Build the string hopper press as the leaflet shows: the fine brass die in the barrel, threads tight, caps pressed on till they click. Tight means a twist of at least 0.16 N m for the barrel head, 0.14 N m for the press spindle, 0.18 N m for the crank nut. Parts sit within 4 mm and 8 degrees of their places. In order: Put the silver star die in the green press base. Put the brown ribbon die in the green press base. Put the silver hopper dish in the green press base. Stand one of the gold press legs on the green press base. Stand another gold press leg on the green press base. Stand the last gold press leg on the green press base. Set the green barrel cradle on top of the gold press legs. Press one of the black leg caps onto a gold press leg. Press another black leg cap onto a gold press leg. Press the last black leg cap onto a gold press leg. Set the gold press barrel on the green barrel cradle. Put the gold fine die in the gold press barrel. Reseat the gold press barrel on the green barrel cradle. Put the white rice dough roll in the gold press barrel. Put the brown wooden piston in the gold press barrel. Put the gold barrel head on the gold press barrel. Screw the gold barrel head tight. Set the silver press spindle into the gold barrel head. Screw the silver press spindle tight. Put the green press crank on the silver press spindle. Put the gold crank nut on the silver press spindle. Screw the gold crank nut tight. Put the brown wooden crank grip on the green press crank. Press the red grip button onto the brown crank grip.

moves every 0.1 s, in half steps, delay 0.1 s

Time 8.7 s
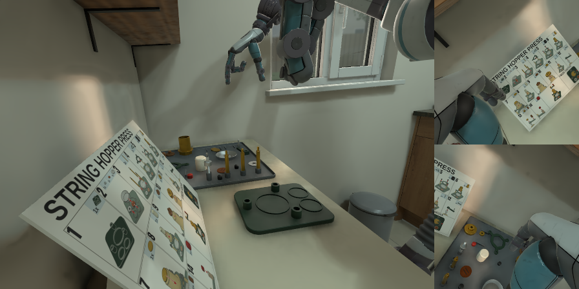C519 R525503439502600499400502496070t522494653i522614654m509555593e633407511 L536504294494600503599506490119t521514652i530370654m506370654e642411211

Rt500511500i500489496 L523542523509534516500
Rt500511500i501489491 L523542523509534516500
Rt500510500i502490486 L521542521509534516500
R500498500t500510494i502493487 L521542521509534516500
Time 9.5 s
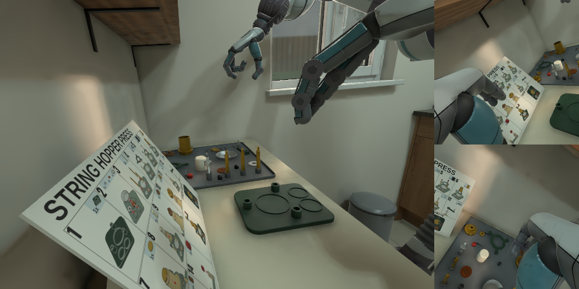C519 R525502439501600499400501496032t524521639i525593636m509555593e633407511 L544521304478595520579530446119t521514652i530370654m506370654e647437198

Rt500503500i500497499m500500499 L518544521508534515500
Rt500500499i500499500 L518540521509532513500
Rt500500501 L516538518508530512500
Rt501500497i500501500 L513528512505522509500
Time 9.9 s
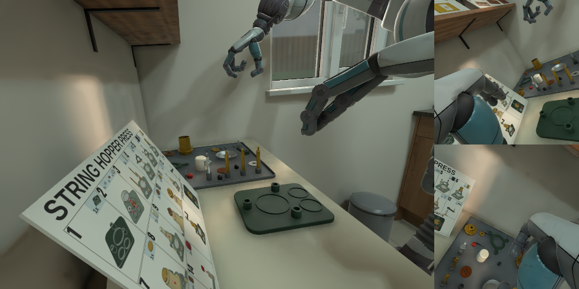C519 R525502439501600499400501496029t524524636i525591635m509555593e633407511 L548529309474591532560541432119t521514652i530370654m506370654e644441197

L508514506
Rt500501498i500501500
hold
hold
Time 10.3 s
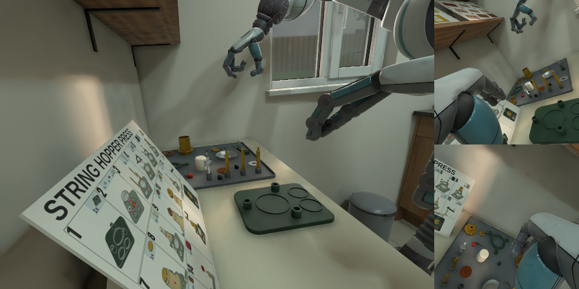C519 R525502439501600499400501496028t524524633i525592635m509555593e633407511 L549532310474590535554544428119t521514652i530370654m506370654e643441197

hold
R500502500497502500500
R501502502494504500500
R504502502492506499500e507504505
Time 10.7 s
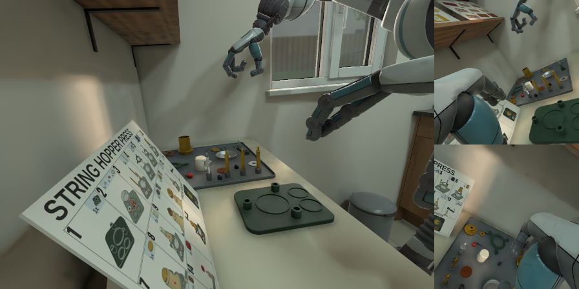C519 R525502439502600497400502497028t524525633i525592635m509555593e634408512 L549532310474590535554544428119t521514652i530370654m506370654e643441198

R507502505487510498500
R507504505483514496500e514504509 L500500500
R508508506479516494500e516508510
R508506503475520496500e521508511
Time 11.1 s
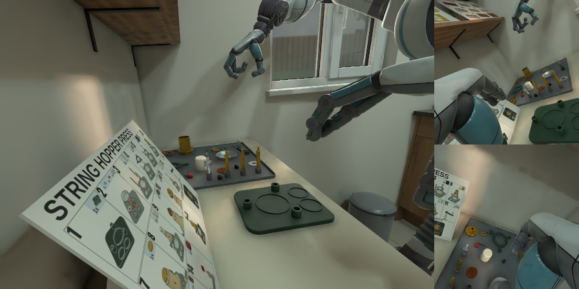C519 R526503439503599486400504506028t524525633i525592635m509555593e636409513 L549532310474590535554544428119t521514652i530370654m506370654e643441198

R510508505471524494500e523516517
R510502505468526494500e527516519
R509508508464528492500e526522520 L501500502500502500500
R508506506458532492500e530524522
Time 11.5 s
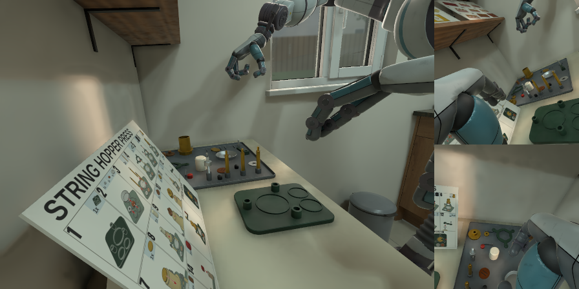C519 R528504439503593463403512522028t524525633i525592635m509555593e641412517 L550532310474590535554544428119t521514652i530370654m506370654e643441198

R505504506454536490500e531528523
R505504506453538488500e531532523
R505504506448540487500e532536525
R504500507443542486500e534538523 L500500500
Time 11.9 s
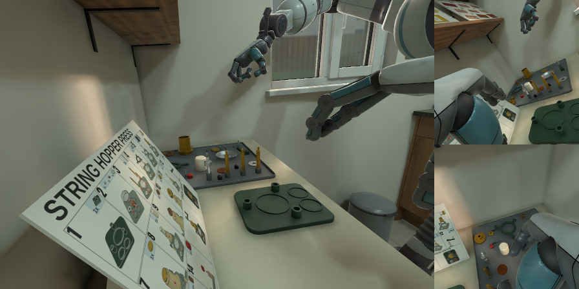C519 R529504439496574433414531540028t524525633i525592635m509555593e648419522 L549532310474590535554544428119t521514652i530370654m506370654e643440198

R498500510439544485500e532540525
R495502512437546483500e530546525
R492502515435548480500e530550525
R490504516431550478500
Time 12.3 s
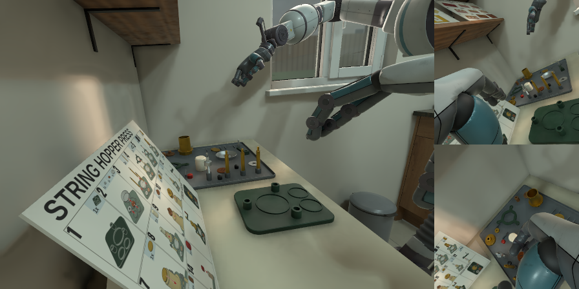C519 R527503440476539411435561545028t524525633i525592635m509555593e655429527 L549532310474590535554544428119t521514652i530370654m506370654e643440198

R487506519428550475500
R484510522424550474500
R483516526421552471500e521566521
R481524527420552469500e516568518
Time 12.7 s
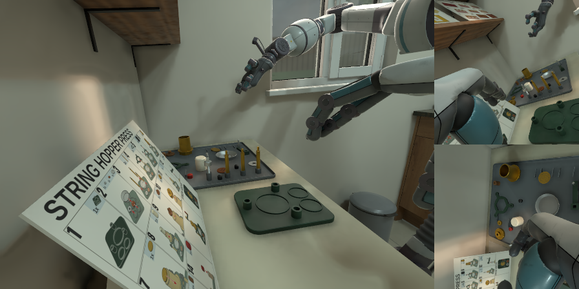C519 R523503445446498416464591521028t524525633i525592635m509555593e659442532 L549532310474590535554544428119t521514652i530370654m506370654e643440198

R481530527419552468500e510568515
R483540526416550465500e502570511
R483550523415550463500
R485562519412550460500
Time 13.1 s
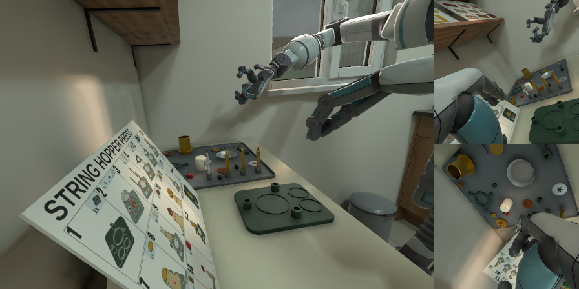C519 R518509452416474451487595472028t524525633i525592635m509555593e660456535 L549532310474590535554544428119t521514652i530370654m506370654e643440198

R486576512412548457500
R490582504414546456500
R495590497415544455500
R497590487416544456500
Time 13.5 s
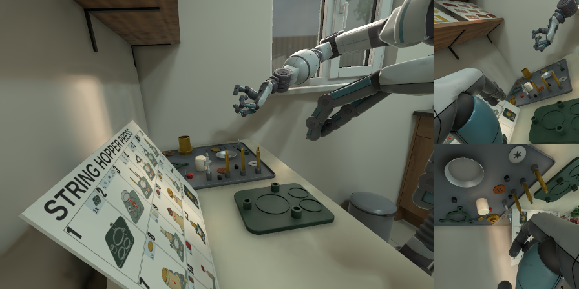C519 R515527455401488497495563422028t524525633i525592635m509555593e656471535 L549532310474590535554544428119t521514652i530370654m506370654e643440198

R497578484422544459500e468558494
R495562483429542461500e468544494
R491546484425546462500e464534492
R491540484427546465500e462530490
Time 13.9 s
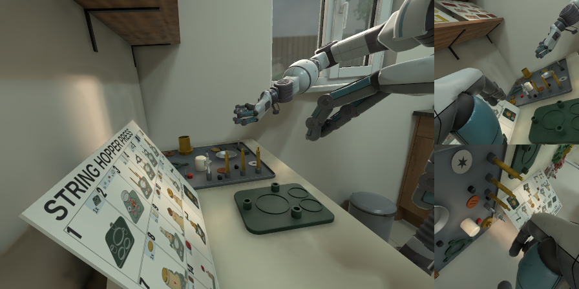C519 R514542453406522525479519404028t524525633i525592635m509555593e650481534 L549532310474590535554544428119t521514652i530370654m506370654e643440198

R492532485437542470500e467522492
R495530483442540471500e465522491
R496526480445540474500e462516490
R500524479448540474500e462510490
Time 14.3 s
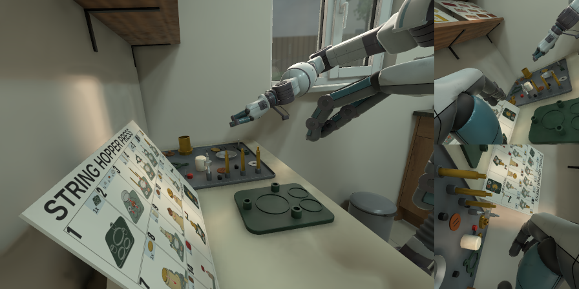C519 R513550450423554535451486414028t524525633i525592635m509555593e642486532 L549532310474590535554544428119t521514652i530370654m506370654e643440198

R501524477449540475500e462508490
R504526475452538476500e461506489
R504524475455538476500e461504489
R507520475458538476500e460500487
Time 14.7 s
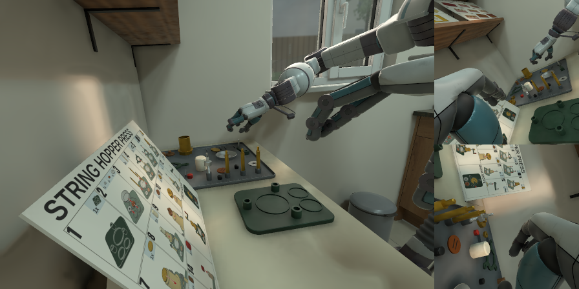C519 R515556445445578530425471440028t524525633i525592635m509555593e634487530 L549532310474590535554544428119t521514652i530370654m506370654e643440198

R511520477460540476500e460496487
R511516477465538478500e460494487
R513514478469538480500e460492487
R514514482470538481500e463490488
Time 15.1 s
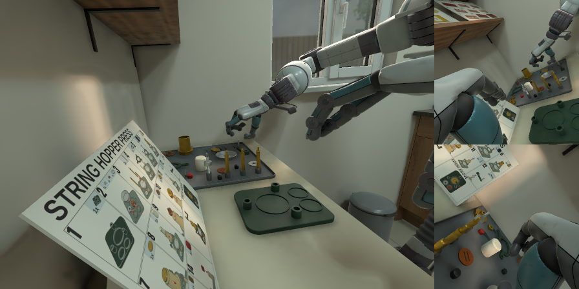C519 R518561440466592520408472472028t524525633i525592635m509555593e626486527 L549532310474590535554543428119t521514652i530370654m506370654e643440198

R514510485474538483500e464488486
R515510487477536483500e464486486
R515506487481534485500e464482486
R516506491484534485500e467484486
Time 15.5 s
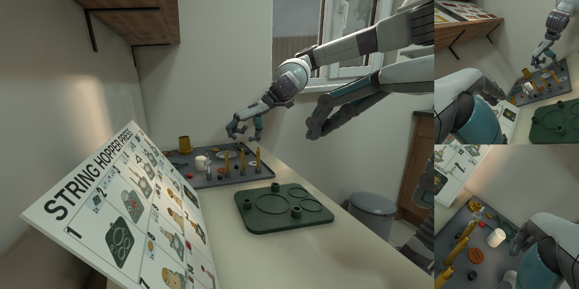C519 R522563437482598510402481502028t524525633i525592635m509555593e620483525 L549532310474590535554543428119t521514652i530370654m506370654e643440198

R516502494487534488500e470484487
R516504497489532488500e470478489
R516502500491530489500e472478490
R514498501492528491500e475478490
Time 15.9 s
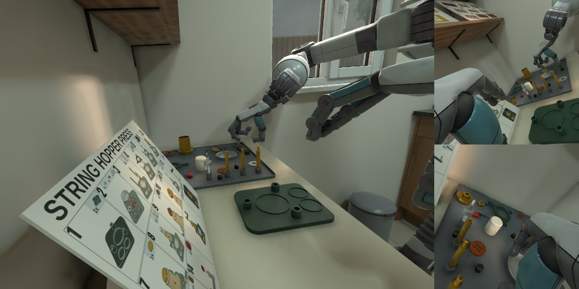C519 R526564436491600504404491526028t524525633i525592635m509555593e614479522 L549532310474590535554544428119t521514652i530370654m506370654e643440198

R513496502495526491500e478482490
R514498504495526491500e479484489
R512498505496524493500e481482490
R511498506498520494500e484484490
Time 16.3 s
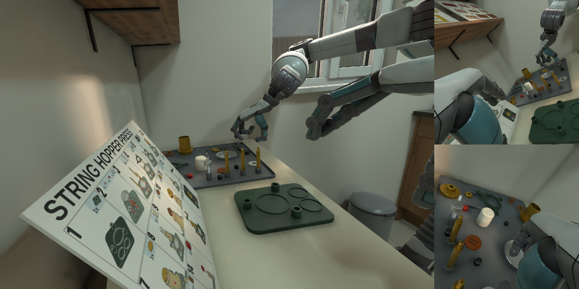C519 R529563436497600501410497544028t524525633i525592635m509555593e610475521 L549532310474590535554544428119t521514652i530370654m506370654e643440198

R510496505499518496500e484484490
R510496505500516497500e485484492
R508496506500514497500e488490492
R507498505500512497500e489492494
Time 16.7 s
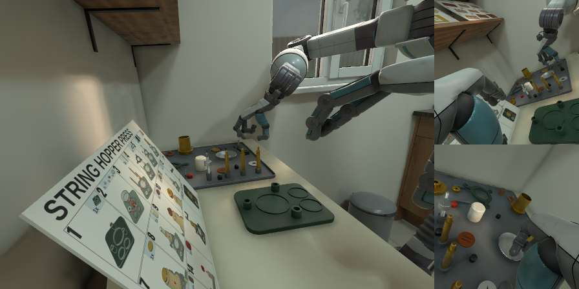C519 R532563438499600500416499555028t524525633i525592635m509555593e608473520 L549532310474590535554544428119t521514652i530370654m506370654e643440198

R504496505500510497500e492492494
R504500502500508497500
R503498503
R501500502502502499500
